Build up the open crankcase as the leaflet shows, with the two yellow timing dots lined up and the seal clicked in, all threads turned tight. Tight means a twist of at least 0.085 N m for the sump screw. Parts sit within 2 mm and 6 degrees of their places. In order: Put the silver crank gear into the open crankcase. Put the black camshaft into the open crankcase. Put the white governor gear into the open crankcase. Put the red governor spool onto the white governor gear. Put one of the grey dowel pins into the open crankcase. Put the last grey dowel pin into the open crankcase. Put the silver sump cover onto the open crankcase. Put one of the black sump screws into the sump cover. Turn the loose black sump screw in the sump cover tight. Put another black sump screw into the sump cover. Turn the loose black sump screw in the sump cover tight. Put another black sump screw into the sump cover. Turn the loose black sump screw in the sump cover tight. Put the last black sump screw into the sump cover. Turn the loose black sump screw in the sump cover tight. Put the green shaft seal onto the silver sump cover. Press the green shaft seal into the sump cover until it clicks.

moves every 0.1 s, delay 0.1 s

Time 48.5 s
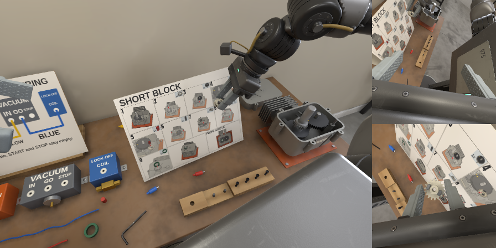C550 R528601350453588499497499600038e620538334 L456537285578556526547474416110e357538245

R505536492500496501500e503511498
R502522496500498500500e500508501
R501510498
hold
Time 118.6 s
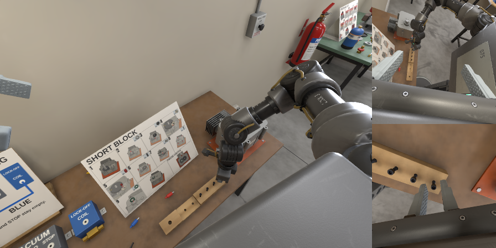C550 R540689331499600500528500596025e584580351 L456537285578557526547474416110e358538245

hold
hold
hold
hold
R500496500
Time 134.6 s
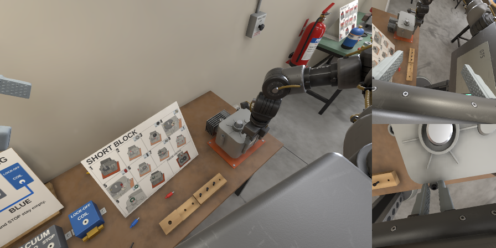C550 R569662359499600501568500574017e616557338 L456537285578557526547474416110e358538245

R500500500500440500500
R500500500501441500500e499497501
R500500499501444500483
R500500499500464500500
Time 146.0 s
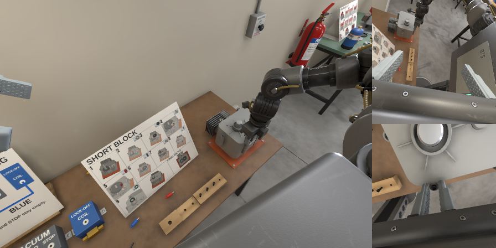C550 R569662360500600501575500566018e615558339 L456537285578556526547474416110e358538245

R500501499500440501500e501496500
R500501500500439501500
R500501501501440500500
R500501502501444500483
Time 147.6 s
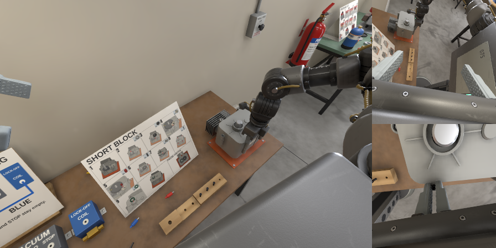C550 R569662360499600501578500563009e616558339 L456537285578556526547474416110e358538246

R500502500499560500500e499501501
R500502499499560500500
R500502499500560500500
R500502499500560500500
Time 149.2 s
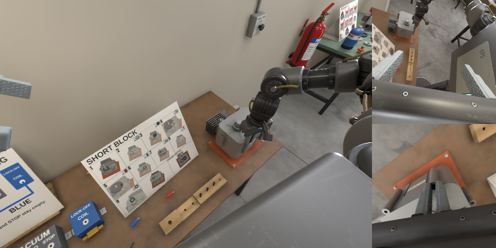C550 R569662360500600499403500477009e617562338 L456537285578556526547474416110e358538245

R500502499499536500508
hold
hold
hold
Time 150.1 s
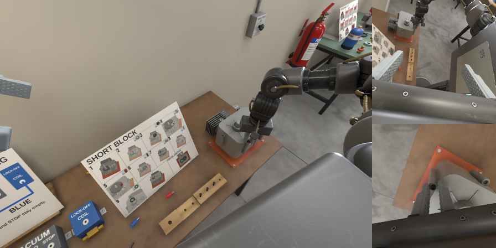C550 R569662359499600500402499520017e617563337 L456537285578556526547474416110e358538245

R501502499500452500500e498497502
R501502500500443500500
R500502501500441500500
R500502502500441500500
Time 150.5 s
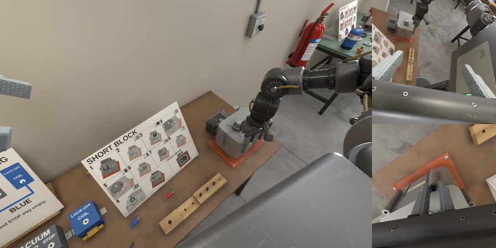C550 R569662359500600499411499455017e617562338 L456537285578556526547474416110e358538246

R500502501500441500500e497496503
R499502501501442500500
R498502501500450500500
R498502501500489500500
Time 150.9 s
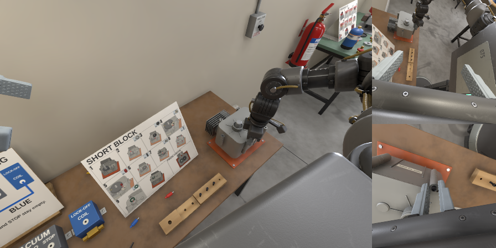C550 R569662360500600500476500403017e616561338 L456537285578556526547474416110e357538246

R499502501500533500483
R500502500499555500500
R500502500499559501500e501502499
R501502499500559500500
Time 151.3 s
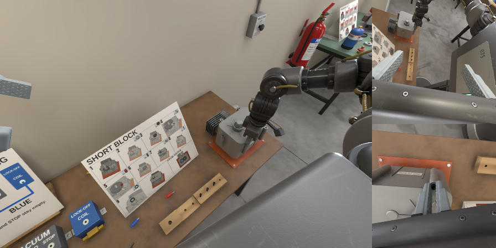C550 R569662359500600499436500423010e616562338 L456537285578556526547474416110e358538245

R501502499499559500500
R500502499499559500500
R500502499499555500500e501502499
R500502499500535501500
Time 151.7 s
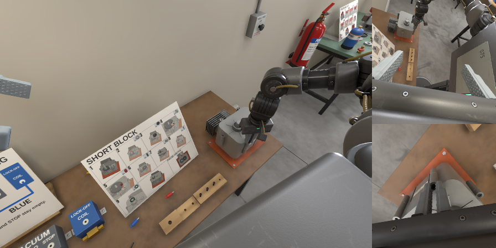C550 R569662360500600499400500499009e617563337 L456537285578556526547474416110e358538246

hold
R500502499499503500500
hold
hold
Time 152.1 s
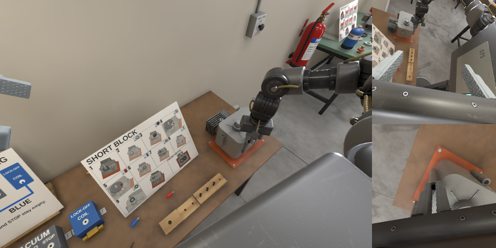C550 R569662360499600499402500520009e617563337 L456537285578557526547474416110e358538245

R500502499500500500511
hold
hold
hold
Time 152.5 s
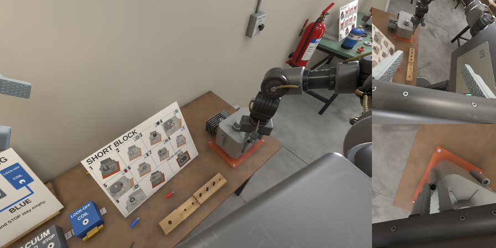C550 R569662360499600500402499520019e617563337 L456537285578556526547474416110e358538246

R502501499
R502495499
R501487499500498500505
R494482495504487500500
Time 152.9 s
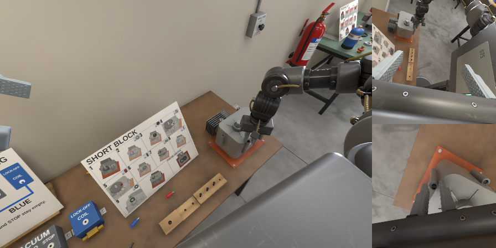C550 R569660359499600499402500520025e617562337 L456537285578557526547474416110e357538245

R488482491507474499500
R483486486510463497500
R479490484511455496500e492497506
R478495482510452494500
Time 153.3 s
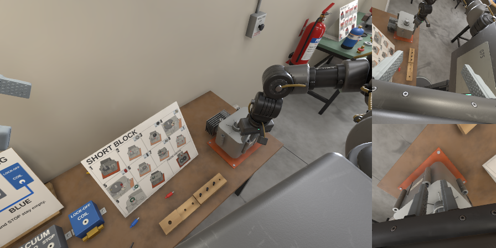C550 R564654355500599511403502477025e618560336 L456536285578556526547474416110e358538246

R478497482509451492500
R478501481507450491500
R478504480505451491500
R478509480503451491500
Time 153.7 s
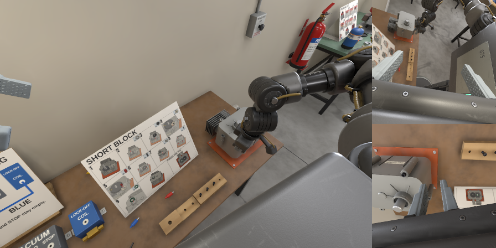C550 R554653347499597523446518418025e611562341 L456537285578557526547474416110e358538245

R479514481501451490500e473512514
R481520481500451490500
R481523482500451490500
R482525481498450490500
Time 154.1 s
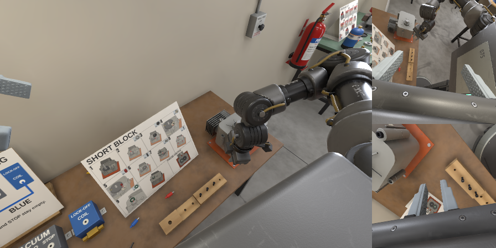C550 R545660338496597522518522404025e601568347 L456537285578557526547474416110e358537245

R482523482496451490500
R483521481494451491500e477514506
R483519481493451492500e476511506
R485517483492455494500
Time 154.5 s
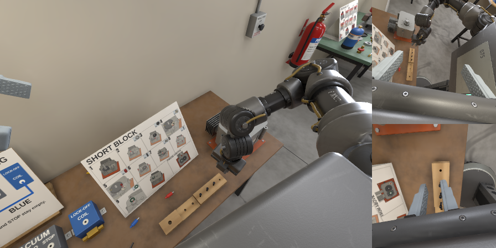C550 R537670330497599512581510442025e590576350 L456537285578557526547474416110e358538245

R487517485492462496500
R492516489494474498500
R496512494496486499500
R499507498498494500500
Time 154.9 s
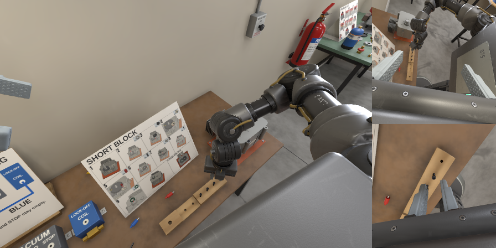C550 R533677325499600501599501486025e583582350 L456537285578556526547474416110e358538245

hold
R500500500500500500500
hold
hold
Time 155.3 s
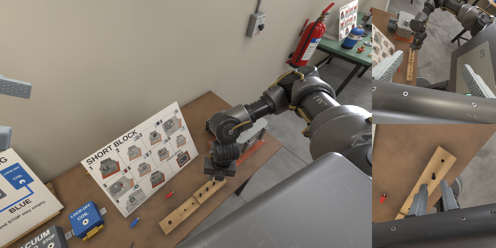C550 R532678325499600500599500489025e582583350 L456537285578557526547474416110e358538245

R500505500
R500511501
R499517500
R499521500501500499500
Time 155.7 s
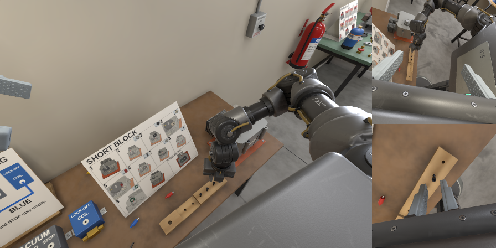C550 R532681325500600500599500489025e582584350 L456537285578556526547474416110e358538245

R500519500
R501514500
R500507500
hold
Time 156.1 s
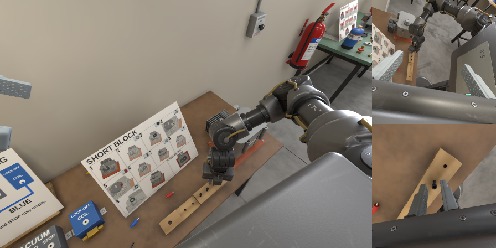C550 R532689325501600500599499489025e581589348 L456537285578556526547474416110e358538245

hold
hold
R500499500500500500475
hold
hold
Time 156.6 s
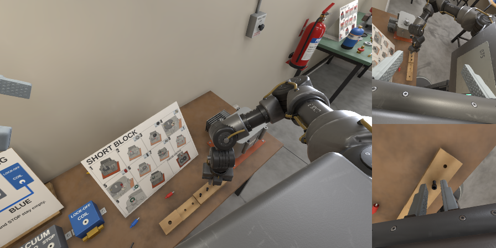C550 R532689325500600500599500489020e581589348 L456537285578556526547474416110e358538245

hold
R500499500
R500494500
R500486500
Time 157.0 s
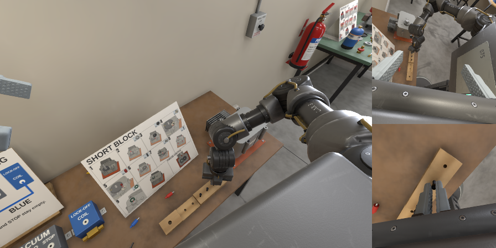C550 R532688325501600500599500489008e581589348 L456537285578557526547474416110e358538245

R500478500
R501470502501499500500e502479509
R503463510504493501500e504472509
R504457520507486501500
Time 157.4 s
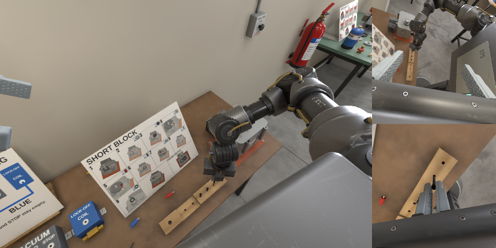C550 R532677326500600502600501491008e582584350 L456537285578556526547474416110e358538245

R506455530511480501500
R508455537514476500500e515459505
R510456542515473498500e517458502
R511459545514472496500e524465496
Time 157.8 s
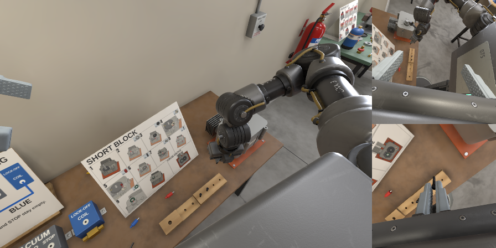C550 R535658339495598518597500523008e587568353 L456537285578556526547474416110e358538245

R512464548512471494500e530472491
R514469550511471492500e531480488
R517476552508471490500e528486486
R520482554506471488500e524489488
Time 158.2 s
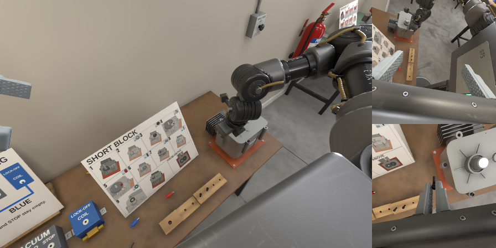C550 R541643360494594532578484560008e599555349 L456537285578556526547474416110e358538245

R522490554505470487500e519494489
R524498552502470487500e514498492
R527502552498469487500e507497496 Le500499500
R530505550493469488500
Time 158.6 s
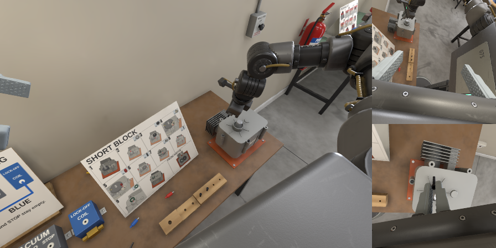C550 R551639383497594533541471586008e607552345 L456536285578556526547474416110e358537245

R531505547488468490500
R529505543485468492500
R526506536484471494500
R520507527486477496500
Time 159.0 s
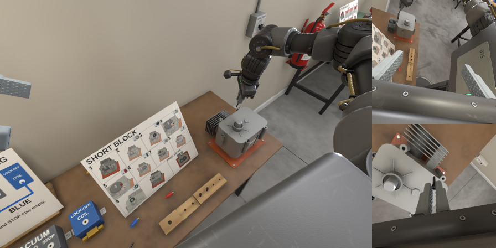C550 R564642403498599513493486599008e602551348 L456536285578557526547474416110e357537245

R513508517490484498500
R507508509495491499500
R504505503
hold
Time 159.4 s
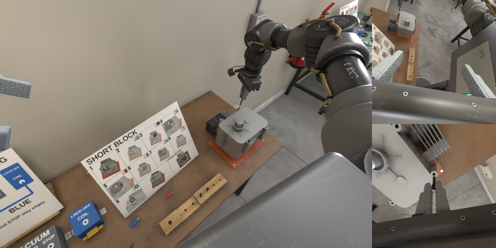C550 R569645409499600500473500596008e587553354 L456537285578556526547474416110e358537245

hold
hold
R499504500500496500500
R499508500500493499500
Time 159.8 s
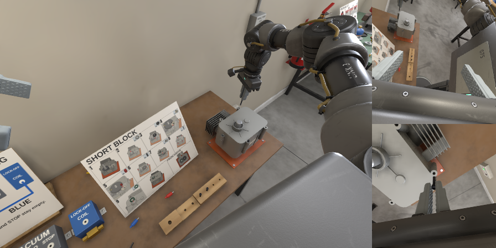C550 R569646410499600501473499596008e586553354 L456536285578557526547474416110e357537245

R499512500500494499500
R500514500500496500500
R500515499500498500500
R500514500
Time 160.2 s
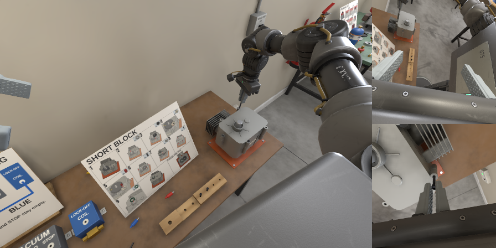C550 R569651409500600500465500594008e585556355 L456536285578556526547474416110e358537245

R500517500
R500521499
R500518500
R500511500
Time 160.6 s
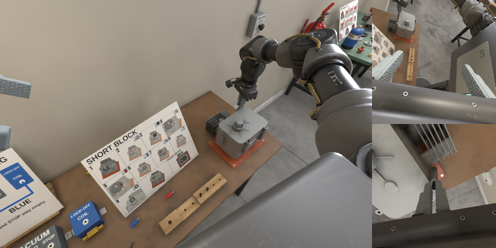C550 R569659409500600500465500594008e582561355 L456536285578557526547474416110e358537245

hold
R502505499
hold
hold
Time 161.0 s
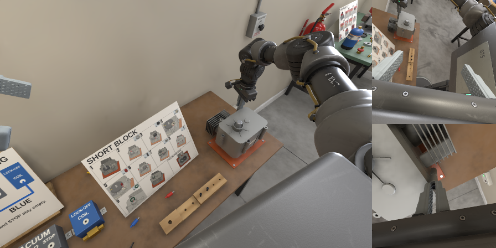C550 R569660410499600501465499594008e582562356 L456537285578556526547474416110e358538246

R500503500499524500500
R499501500499549500500
R499501500499558500500
R499501500500560500500
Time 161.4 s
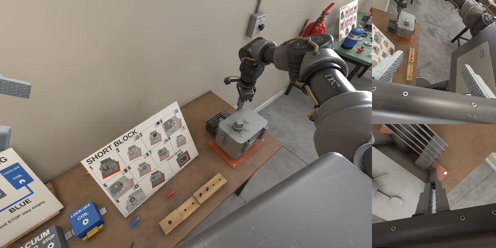C550 R569660410500600500510500600008e581564355 L456536285578557526547474416110e358538245

R499501499500561500500
R499501499500561500500
R499501499499560500500
R499501499499560501500
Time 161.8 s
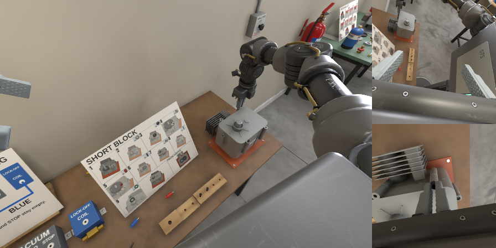C550 R569660410501600500584499554008e581567355 L456536285578557526547474416110e358537245

R499501499500559500500
R499501499500560500500
R499501499500561501500e498502501
R498501499499560501500
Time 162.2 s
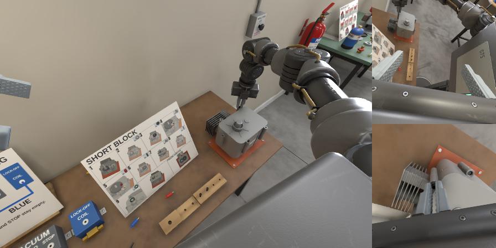C550 R569660410501600500595499469008e580571354 L456537285578557526547474416110e358538245

R498501500499559500500e495500501
R498501500499559500500
R498501500500559500500e501502500
R498501500500560500500e501499500
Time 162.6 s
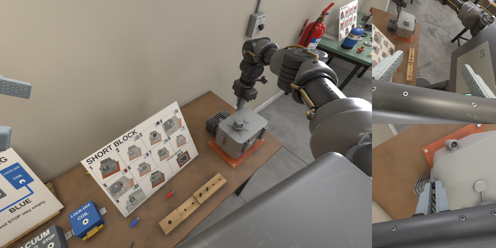C550 R569660410500600499536499407008e579571355 L456537285578556526547474416110e358538246

R498501500500560501500
R498501500500560501500e500501501
R498501501499559501500
R498501501499559501500e498501500
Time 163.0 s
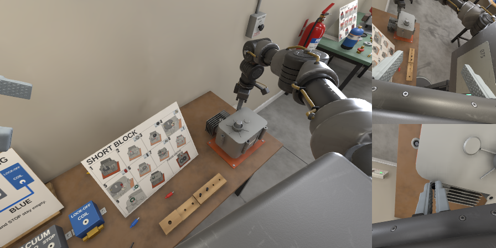C550 R569661410500600500450500413008e579572354 L456537285578557526547474416110e357538246

R499501501500559500500
R499501501500559500500
R499501501500560500500
R499501501500560501500
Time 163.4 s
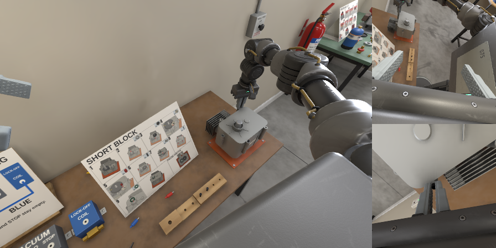C550 R569660410500600500401500484008e579573354 L456537285578556526547474416110e358538246

R499501501500559501500
R499501501500555500510
R499501501500535500500
hold
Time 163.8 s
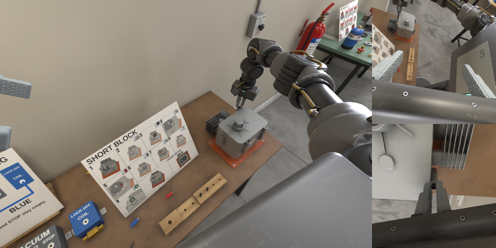C550 R568660410500600500421500562017e579575354 L456537285578557526547474416110e358538246

R501499500500502500500
R501499500500496500500
R500499500501475500500
R499499500501452500500
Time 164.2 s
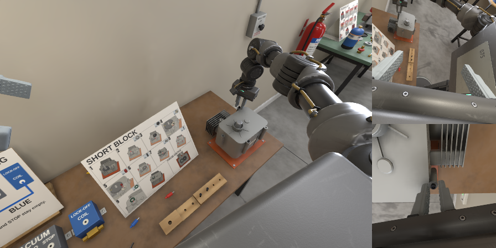C550 R569660410500600500420500560018e579575353 L456537285578557526547474416110e358538245

R500500499500442500500
R499500500500440500500
R499499500500440500500
R500499500500440500500
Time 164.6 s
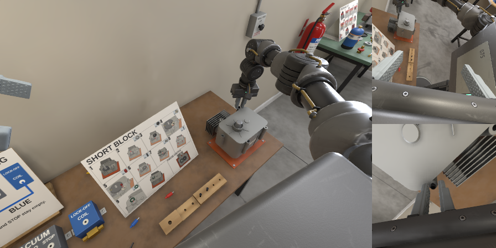C550 R568660410500600500402500478018e579574353 L456537285578557526547474416110e358538245

R500500500500441500500e499491502
R500500500500440500500
R500500499500440500500
R500500500500440500500
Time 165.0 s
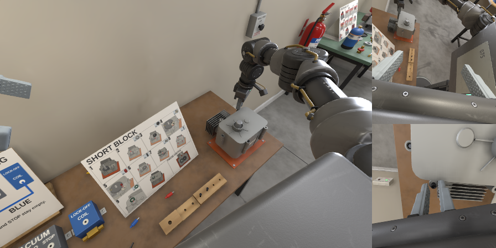C550 R568660410500600499456499410018e579571354 L456537285578556526547474416110e358538245

R500500500500440500500
R500500500500440500500
R500499500501441501500
R500499500501440501500
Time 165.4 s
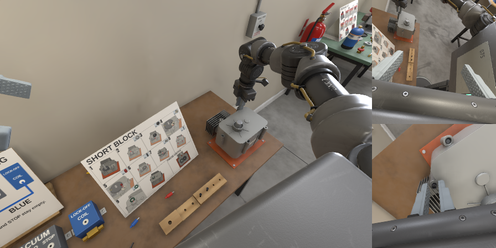C550 R568660410500600499543499410018e579568355 L456537285578557526547474416110e358538245

R501500499500440500500
R500500500500440500500
R500500500501441500500e501487503
R499500500501440500500
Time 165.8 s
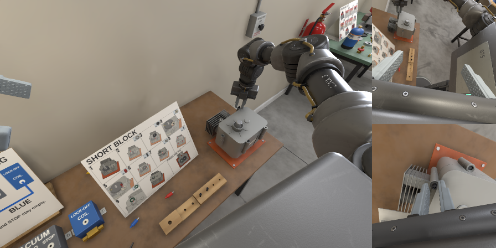C550 R568660410500600499597500477018e579564356 L456537285578557526547474416110e358538245

R500499499500440500500e500492500
R500499500500440500500e500500500
R500500501500440501500
R500500500500441501500e501499500
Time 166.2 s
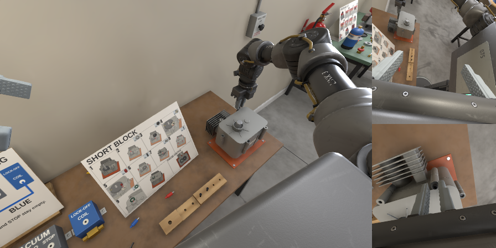C550 R568660410500600500578500562018e580561356 L456537285578556526547474416110e358538245

R500500500501441500500e503500500
R501500499501445500482
R500500499500465500500
R500499500500487500500
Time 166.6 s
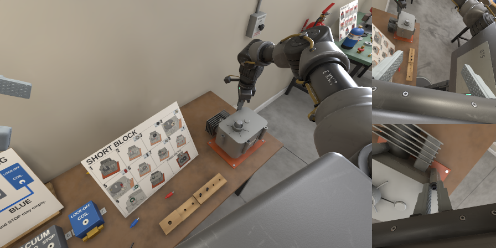C550 R569660410500600500507500600009e580560356 L456537285578557526547474416110e358538245

hold
R500500500500504500500
R500500500500525500500
R500500500500548500500
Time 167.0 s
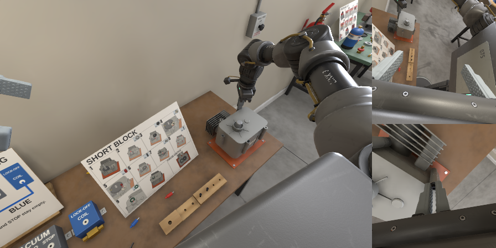C550 R569660410500600500509500600008e580559356 L456537285578557526547474416110e358538245

R500500500500558500500
R500500500500560500500
R500500499500560500500
R499500499500560500500
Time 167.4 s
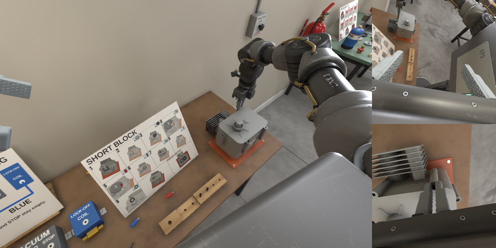C550 R569660410500600500582500558008e580563355 L456537285578557526547474416110e357538245

R499500499499560500500
R499500499499560500500
R499500499500559500500
R499500499500559500500
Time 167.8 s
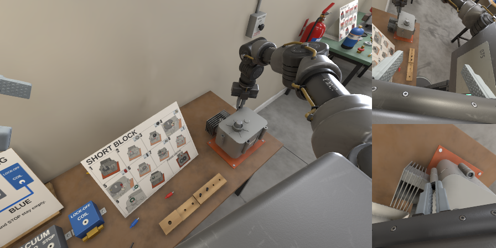C550 R569661410500600500596499472008e579568355 L456537285578557526547474416110e357538245

R498500499500559500500
R498500499500560500500
R498500499499561501500
R498500500499560501500e497501499
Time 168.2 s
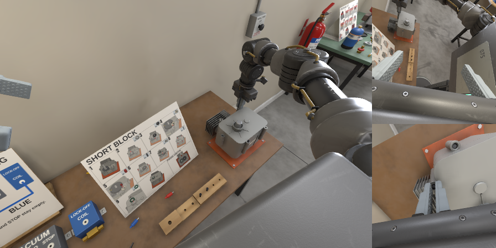C550 R569661410500600500538499408008e579571354 L456537285578557526547474416110e357538245

R498500500500559500500
R498500500500559500500
R498500500500560500500
R498500501500559501500
